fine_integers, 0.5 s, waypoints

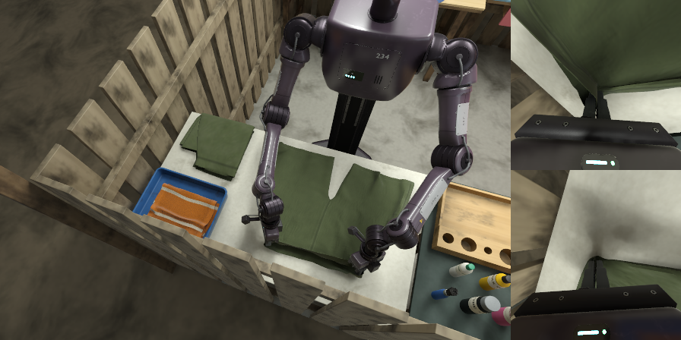R 646 -171 27, 35 0 -94, -81 -50 -30, 3. L 643 171 31, 35 0 -94, -67 69 -25, 2. Base. Camera 900 -11 1211, -40 -23 -89, -34 94 -9
64552,-17141,2704,-25332,14633,-4513,271,64285,17122,3106,-10983,25833,-1972,208,0,0,0

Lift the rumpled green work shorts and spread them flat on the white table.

64677,-17165,2375,-25380,14774,-4451,1571,64373,17209,2793,-10722,25974,-1886,0,0,0,0
